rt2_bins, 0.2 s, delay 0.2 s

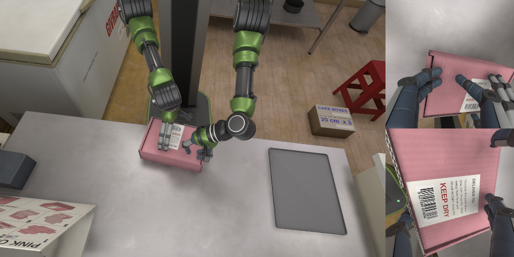R 518 -60 851, 30 -7 -95, 92 -22 31, 126, tips 0 -76 145, 12 74 147, -12 74 147. L 608 39 877, 0 -24 -97, -11 -96 24, 24, tips 0 19 145, 12 -22 147, -12 -22 148. Base. Camera 955 -35 1624, -51 8 -85, 2 100 8

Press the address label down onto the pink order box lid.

0 130 126 128 128 128 134 0 128 128 128 128 128 128 128 128 128 128 128 128 128 128 128 200 128 128 128 128 130 128 128 129 127 128 128 128
